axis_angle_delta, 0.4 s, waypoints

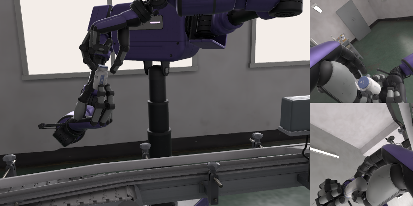R 659 158 1182, -16 30 94, 11 95 -29, 37, tips 24 50 218, 43 113 219, 10 114 220, -18 75 98, -39 74 89. L 647 183 1269, 12 -23 -97, -54 80 -26, 55, tips 26 -41 218, 42 -122 219, 11 -123 219, -17 -71 116, -37 -69 104. Camera 1556 1073 1391, -79 -57 -22, -57 82 -3

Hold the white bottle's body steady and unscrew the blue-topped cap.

right position: 0.0 0.0 0.0; rotation: 0.66 -0.66 0.34 0.1; gripper: 2.2; thumb: 0.6 4.7 -1.7; index: -0.4 -2.3 -0.8; middle: 0.0 -2.4 -1.0; ring: 0.0 0.1 0.0; little: 0.1 0.0 0.0
left position: 0.1 0.0 0.0; rotation: 0.10 -0.22 -0.97 21.0; gripper: 5.5; thumb: 0.0 0.1 0.0; middle: 0.0 0.0 0.0; ring: 0.0 0.0 0.0; little: 0.0 0.0 0.0
